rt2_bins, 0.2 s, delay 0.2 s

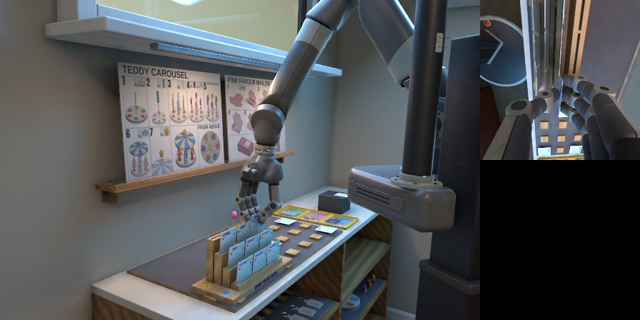R 366 309 160, 6 5 -100, 77 64 8, 0, tips 0 -12 176, 30 10 178, 0 9 178, -30 8 178. Base. Camera -671 697 478, 94 -30 -14, -30 -95 3

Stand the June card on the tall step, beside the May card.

0 128 128 128 128 128 128 245 128 128 128 128 128 128 128 129 128 128 129 128 128 128 128
